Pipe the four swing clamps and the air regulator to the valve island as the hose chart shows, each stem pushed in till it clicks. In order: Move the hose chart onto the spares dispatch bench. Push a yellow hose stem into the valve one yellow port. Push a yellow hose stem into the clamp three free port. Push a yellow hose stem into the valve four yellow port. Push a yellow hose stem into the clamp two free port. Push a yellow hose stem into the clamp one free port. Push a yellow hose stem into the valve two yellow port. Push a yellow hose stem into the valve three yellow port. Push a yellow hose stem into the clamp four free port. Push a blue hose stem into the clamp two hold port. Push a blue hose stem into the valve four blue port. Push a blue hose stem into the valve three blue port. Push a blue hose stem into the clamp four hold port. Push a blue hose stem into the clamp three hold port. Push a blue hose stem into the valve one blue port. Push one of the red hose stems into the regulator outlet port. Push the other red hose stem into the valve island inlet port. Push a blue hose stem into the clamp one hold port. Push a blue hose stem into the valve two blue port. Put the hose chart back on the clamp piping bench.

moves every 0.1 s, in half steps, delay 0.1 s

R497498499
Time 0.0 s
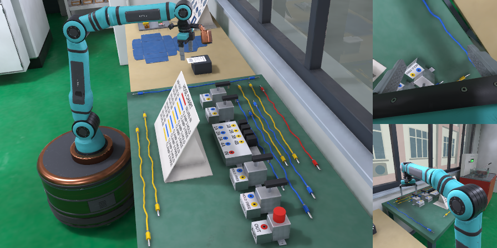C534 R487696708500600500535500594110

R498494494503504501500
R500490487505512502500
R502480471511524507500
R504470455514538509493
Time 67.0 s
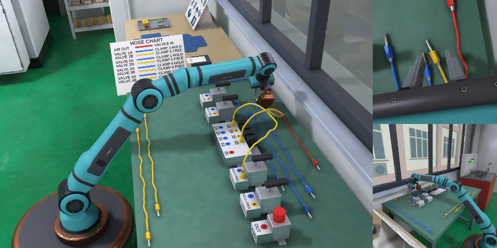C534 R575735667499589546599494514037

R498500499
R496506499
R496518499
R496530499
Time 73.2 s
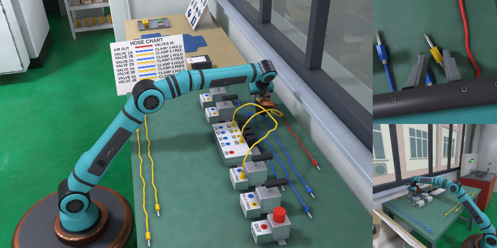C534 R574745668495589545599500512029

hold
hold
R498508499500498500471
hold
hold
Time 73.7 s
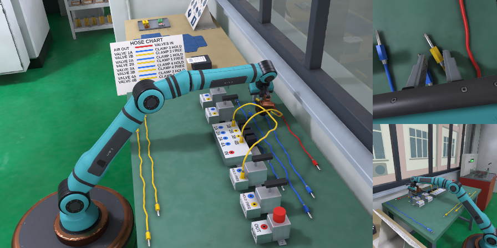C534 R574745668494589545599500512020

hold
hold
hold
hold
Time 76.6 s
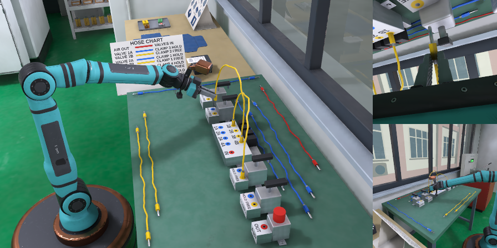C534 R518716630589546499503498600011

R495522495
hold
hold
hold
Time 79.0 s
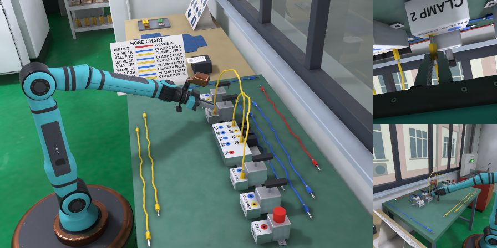C534 R517728628590543502497500600011

hold
R498498499
hold
R498498499
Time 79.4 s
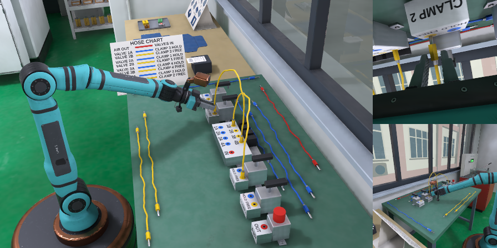C534 R517728628590544502497500600022

R498506499
R498514499
R498512499
R498506499
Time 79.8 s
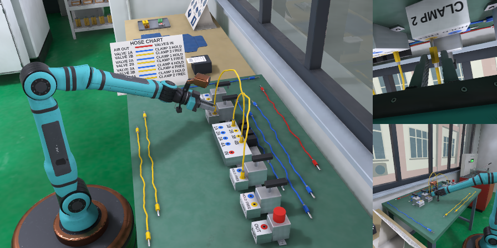C534 R517729628590544502497500600022

hold
hold
hold
R498498499500500500478
hold
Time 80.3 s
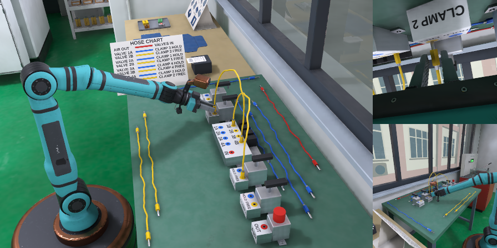C534 R517730628590544502497500600022

hold
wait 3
R498502499
R498510499
R498524499
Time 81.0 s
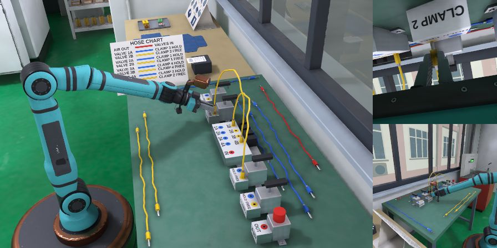C534 R517730628590543503497499600011

R498538499
R498546499
R500556498
R500558498
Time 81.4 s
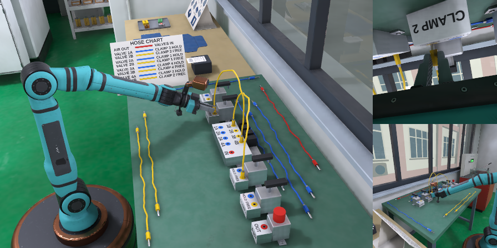C534 R517731628592539503497499600011

R499550498
R500520498
R500502498
R499494498
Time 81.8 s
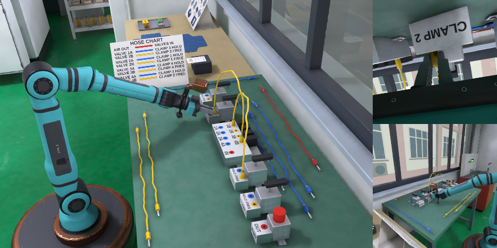C534 R517735628591541503497499600011

R500488498
R500486498
hold
hold
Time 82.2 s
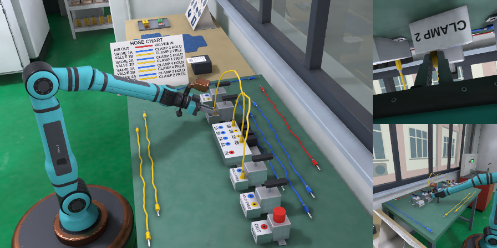C534 R517734628590544503497500600011

hold
hold
hold
R498496499500500500500
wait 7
R498498499500500500512
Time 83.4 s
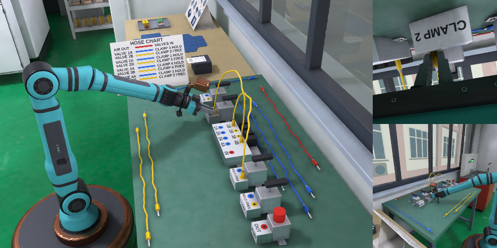C534 R517734628590545503497500600011

hold
hold
hold
R498496500
R487486499500502498500
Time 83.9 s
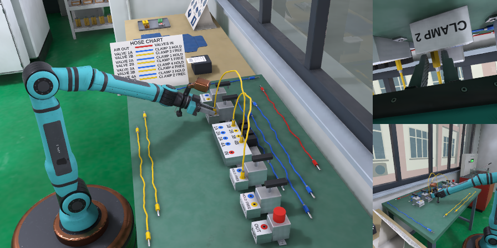C534 R517735628589545503497500600023

R473476499
R446464497503506503500
R421458500506512509500
R398456504513522517500
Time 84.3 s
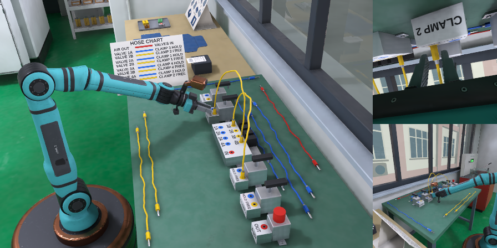C534 R512731628589545501499499600023

R382458511519532524500
R376464514525540534500
R377470520530546542503
R380474524537548550500
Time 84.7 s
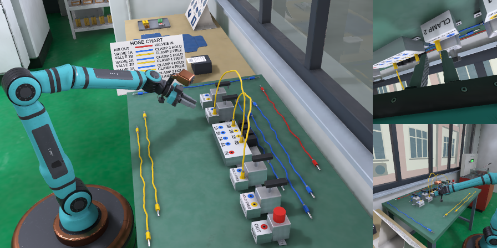C534 R493724630581557491519489598023

R381476527538550552500
R384476527542548554500
R387478530544546557504
R390480532546546558500
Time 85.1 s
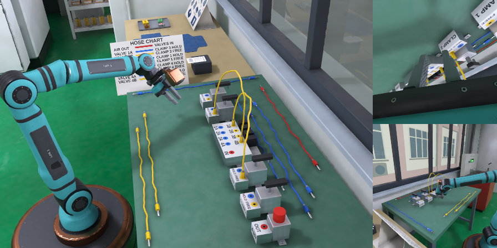C534 R473720634558581487550478584030

R389480533547546558503
R390484533549546556500
R392490531550546556500
R397502530552546554500
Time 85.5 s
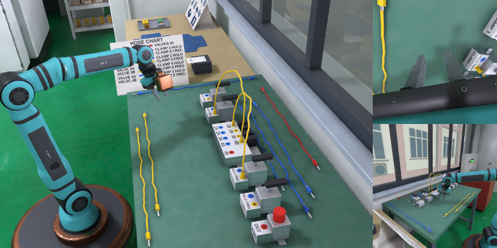C534 R455718640527596501577478560033

R401516530551544553503
R409536527552544550500
R420554523549540544500
R439568517541534535500
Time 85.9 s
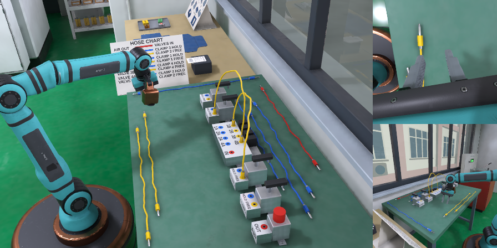C534 R439722645501596527594489533036

R456572512532526527500
R474562507520518516500
R486546503509510510500
R494526500
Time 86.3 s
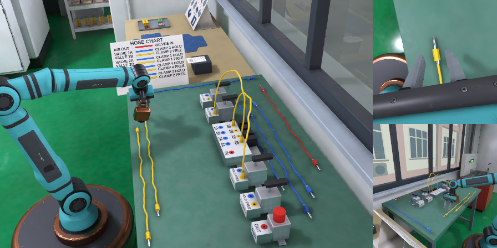C534 R432733647493590544598499518036

hold
R498502499500500500500
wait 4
R500500500
hold
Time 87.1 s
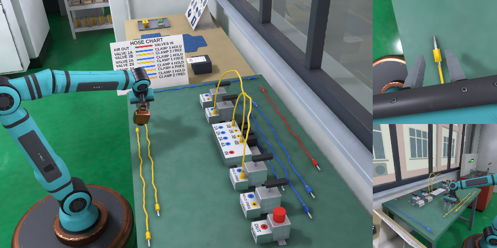C534 R431736647492589545599500517036

hold
hold
R497504501500500500489
R497512501
R499526502
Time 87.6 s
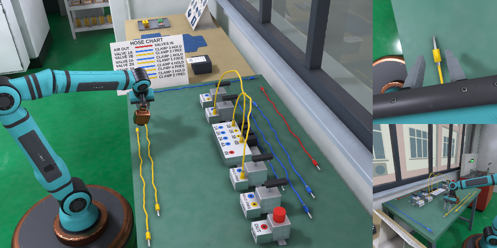C534 R431736647492589545599500517025

R499536502501502498500
R499544502
R497544501
R498536499
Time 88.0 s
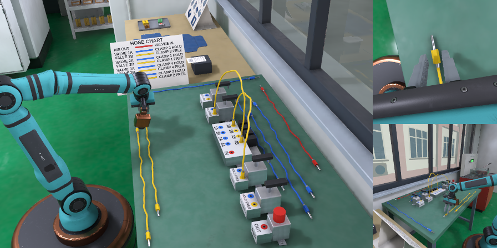C534 R432742648493589545599500516025

R498526499
hold
R498504499
hold
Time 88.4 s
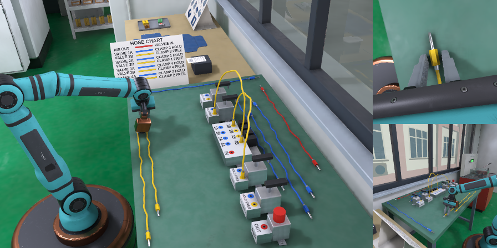C534 R432747648493589545599500516025

R498498499500500500475
hold
hold
hold
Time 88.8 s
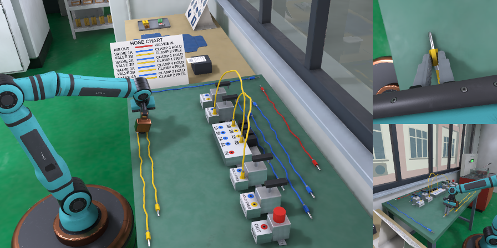C534 R432747648493589545599500516013

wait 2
R498486499
R500470500498498499500
R508444502495494496500
R518422504488488490500
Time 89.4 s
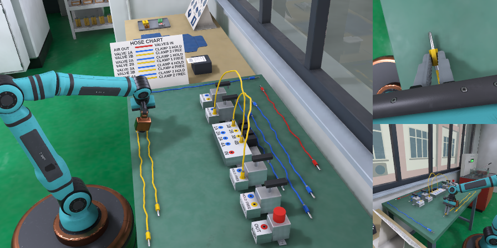C534 R432744648493589544599500517013

R535408507479478481500
R552402509471470473500
R567408514464462465500
R580420515460458460500
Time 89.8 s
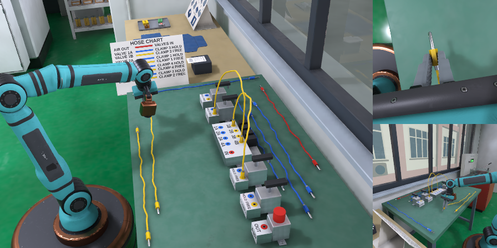C534 R438730649498595532595492530013

R588434518459456455500
R595444520460456452500
R600452519459456451500
R604458521459456449500
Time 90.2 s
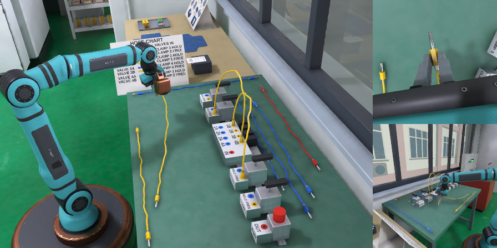C534 R454719652517598511580480557013

R606464519461456448500
R608466521463456448500
R609468521465456447500
R610470521464454446500
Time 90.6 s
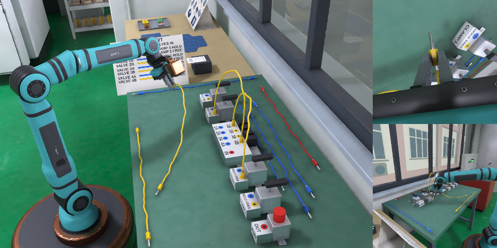C534 R472713655544590497555476580013

R609476522465454446500
R607482521466452446500
R605496521469452446500
R604510519470450448500
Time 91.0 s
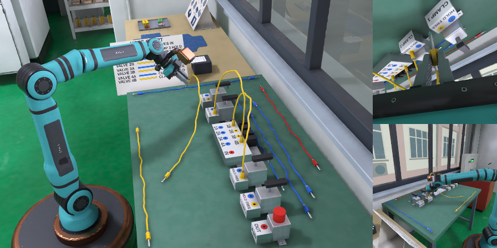C534 R493709659573569496521483596013

R597530519474450453500
R585546515478454459500
R562562512482462470500
R543568508489472478500
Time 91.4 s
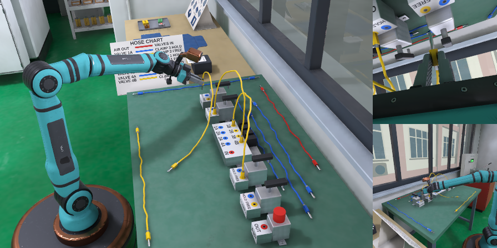C534 R507714662586551507495494600013

R523558506493482487500
R510542500497490492500
R502522500
hold
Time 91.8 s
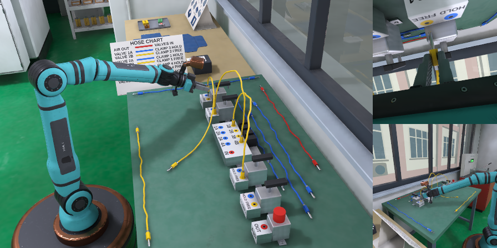C534 R512723663589544514484500599013

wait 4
R498496498
hold
hold
R498502496
R498508496
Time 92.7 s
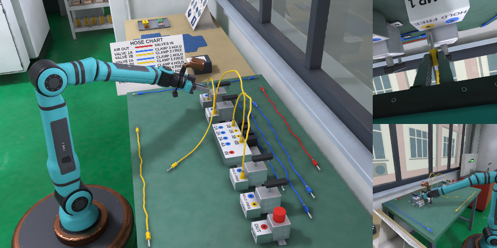C534 R512724663589544515484500599013

R498516496
R498520498
hold
hold
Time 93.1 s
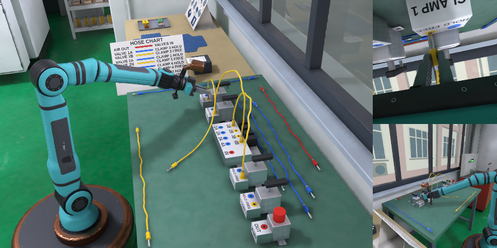C534 R512727663589544515484500599013

R498500498
hold
R498498498498500500500
hold
hold
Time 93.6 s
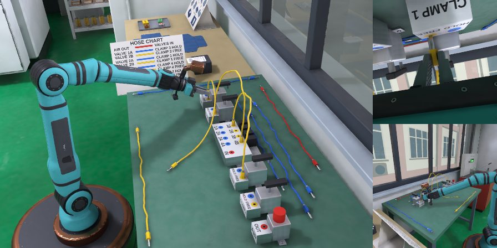C534 R512728663588544515484500599013

hold
R498512498
R498526498
R498538498
R498544498
